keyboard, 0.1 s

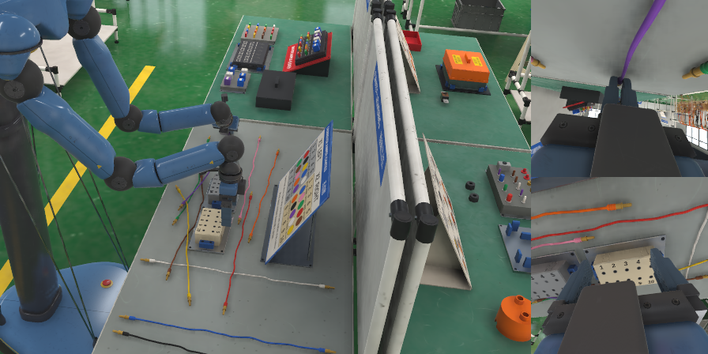R -46 1101 1424, 0 100 0, -11 0 -99, 94. L -72 1165 2035, 14 71 69, -98 0 19, 9. Base. Camera 1189, 3 56 83, 100 -6 0

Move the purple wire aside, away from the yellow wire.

L> z15
